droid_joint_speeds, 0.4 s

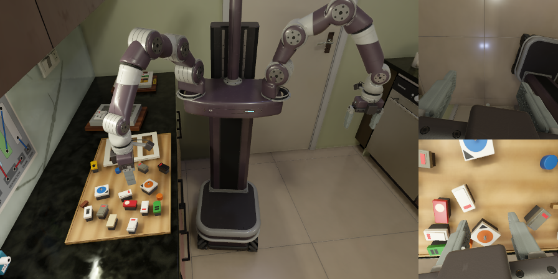R joints 23 38 19 85 -1 39 49, 464 -366 89, -2 0 -100, -95 -32 2, 59. L joints 70 15 29 102 0 35 -70, 181 526 137, 0 0 -100, 0 -100 0, 94. Torso joints 756. Base. Camera 1131 -27 770, -79 -6 -61, -6 100 -2

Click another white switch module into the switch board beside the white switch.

[-0.35, 0.49, -0.25, -0.64, 0.01, 0.40, 0.72, 0.37, 0.00, 0.00, 0.00, 0.00, 0.00, 0.00, 0.00, 0.00, 0.000, 0.000, 0.000, 0.000]
